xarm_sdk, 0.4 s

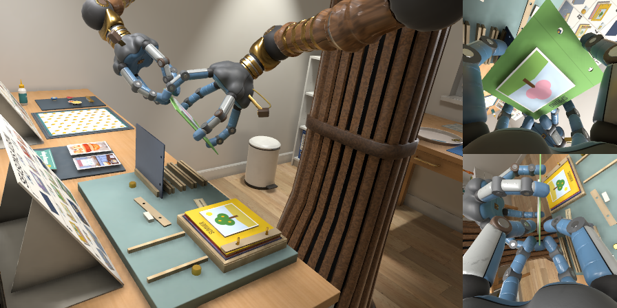R 558 -136 307, -35 73 -59, 3 -62 -78, 25, tips 0 -23 179, 23 0 179, 0 22 178, -22 0 179. L 536 -51 260, 68 -24 -69, 32 95 -2, 173, tips 0 96 179, 83 0 179, 0 -97 179, -83 0 179. Base. Camera 979 675 531, -58 -72 -38, -80 59 10
right.set_servo_cartesian([558.3, -136.2, 307.3, -127.0, 11.4, 17.6])
right.set_gripper_position(111)
right.move_thumb(0.0, -22.9, 179.0)
right.move_index(22.8, 0.2, 179.0)
right.move_middle(0.0, 22.1, 178.4)
right.move_ring(-22.4, -0.3, 178.7)
left.set_servo_cartesian([536.4, -51.2, 260.2, -178.2, 46.4, 162.9])
left.set_gripper_position(753)
left.move_thumb(0.0, 96.0, 178.9)
left.move_index(82.6, 0.1, 179.0)
left.move_middle(-0.2, -96.8, 179.2)
left.move_ring(-83.2, -0.1, 179.1)
base.move(0.0, 0.0, 0.0)

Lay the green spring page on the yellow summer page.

right.set_servo_cartesian([565.1, -149.7, 317.7, -127.0, 11.3, 17.6])
right.set_gripper_position(108)
right.move_thumb(0.0, -22.4, 179.0)
right.move_index(22.6, 0.3, 179.0)
right.move_middle(0.1, 22.4, 178.7)
right.move_ring(-22.2, -0.5, 178.8)
left.set_servo_cartesian([536.0, -47.4, 256.8, -177.9, 45.6, 163.3])
left.set_gripper_position(689)
left.move_thumb(0.0, 89.3, 180.1)
left.move_index(73.5, 0.3, 179.5)
left.move_middle(0.0, -88.3, 180.8)
left.move_ring(-76.5, -0.1, 179.3)
